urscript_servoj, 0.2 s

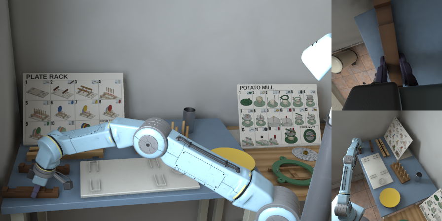R joints -20 62 5 50 -10 55 -37, 755 304 871, 28 25 -93, 66 -75 0, 23. Torso joints 467. Camera -153 886 1638, 52 -75 -40, -80 -60 6
servoj([-0.3498, 1.0829, 0.0812, 0.8747, -0.1781, 0.9635, -0.6448])
rq_move(174)
set_torso([0.467])

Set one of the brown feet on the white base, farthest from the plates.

servoj([-0.3501, 1.0628, 0.0769, 0.8636, -0.1873, 0.9998, -0.6499])
rq_move(255)
